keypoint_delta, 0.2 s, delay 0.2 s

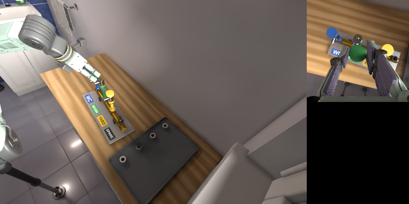R -226 428 509, 29 87 41, 82 0 -57, 34. Base. Camera 688, 8 75 65, 99 -10 0

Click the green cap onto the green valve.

R512501516527501482471501520 B500500500
